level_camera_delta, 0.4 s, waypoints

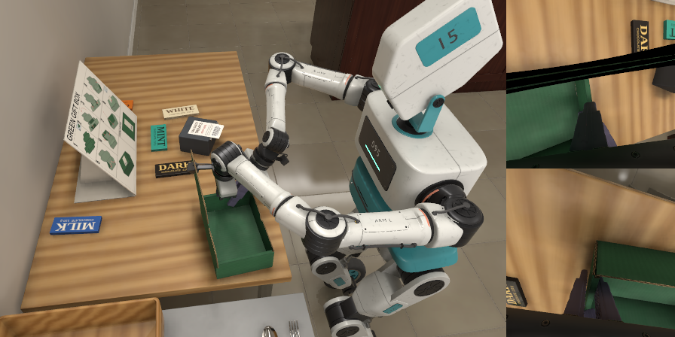R -31 984 835, -49 86 -14, 27 0 -96, 14. L -63 932 819, -10 93 36, -25 -37 90, 0. Base. Camera 1018, 3 71 70, 100 -4 0

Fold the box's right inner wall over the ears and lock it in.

R496501502501501500499 L501520498496500499500 B500500500
